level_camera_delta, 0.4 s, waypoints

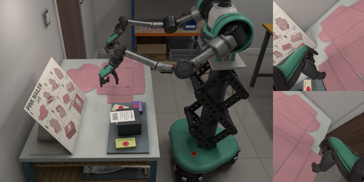R -152 825 1611, 19 98 -1, -98 19 0, 42, tips 15 7 121, 16 85 117, 6 44 75, -10 40 66, -21 39 60. L -150 809 1194, 18 98 0, 98 -18 1, 49, tips 15 -6 124, 15 -96 127, 6 -44 74, -9 -40 66, -22 -39 59. Base. Camera 901, 0 58 81, 100 0 0

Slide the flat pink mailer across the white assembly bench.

R499527500500500500489t500509490i500493493m500500500r500499500l500500500 L499528500500500500487t500493486i500514486m500501500r500500500l500500500
